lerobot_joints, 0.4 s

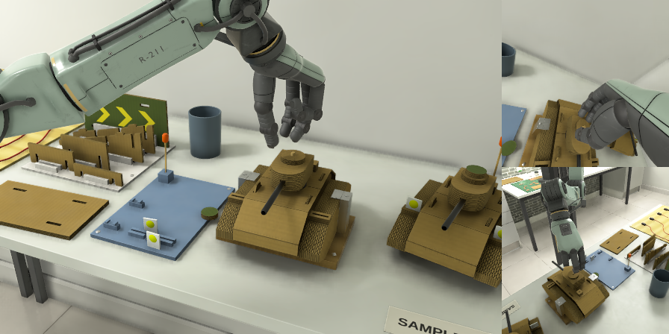R joints 72 29 87 16 -82 -24, 358 -602 1026, 1 -1 -100, 71 -70 1, 23, tips 19 36 149, 31 77 150, 8 78 150, -13 48 80. Torso joints 759. Camera -388 -559 1354, 88 1 -47, 2 -100 2
{"j1.pos": 71.7, "j2.pos": 29.5, "j3.pos": 86.7, "j4.pos": 16.4, "j5.pos": -82.2, "j6.pos": -24.5, "grip.pos": 20, "thumb_x.pos": 19.1, "thumb_y.pos": 35.8, "thumb_z.pos": 148.9, "index_x.pos": 31.0, "index_y.pos": 77.4, "index_z.pos": 150.0, "middle_x.pos": 8.0, "middle_y.pos": 77.9, "middle_z.pos": 149.7, "ring_x.pos": -13.3, "ring_y.pos": 48.5, "ring_z.pos": 80.0, "t1.pos": 758.7}

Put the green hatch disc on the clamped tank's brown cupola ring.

{"j1.pos": 72.1, "j2.pos": 25.6, "j3.pos": 91.3, "j4.pos": 25.5, "j5.pos": -87.3, "j6.pos": -37.2, "grip.pos": 31, "thumb_x.pos": 19.8, "thumb_y.pos": 28.1, "thumb_z.pos": 149.0, "index_x.pos": 31.0, "index_y.pos": 82.5, "index_z.pos": 149.8, "middle_x.pos": 8.0, "middle_y.pos": 83.2, "middle_z.pos": 149.7, "ring_x.pos": -13.3, "ring_y.pos": 48.5, "ring_z.pos": 80.1, "t1.pos": 758.6}
